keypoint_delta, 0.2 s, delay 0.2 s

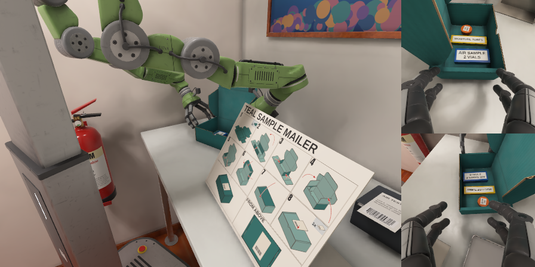R 152 352 816, -45 76 46, 71 0 70, 77, tips 19 -46 146, 18 46 146, -18 47 146, -18 -46 146. L -15 414 1047, 48 75 -45, -69 0 -72, 104, tips 18 60 147, 18 -61 147, -18 -60 147, -18 60 147. Base. Camera 490, -3 42 91, 100 7 0

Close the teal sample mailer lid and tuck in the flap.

R502499504504502501495502494t500504500i500495500m500495500r500505500 L499511495505504513487504489t497495500i500505501m500500500r500500500 B500500500
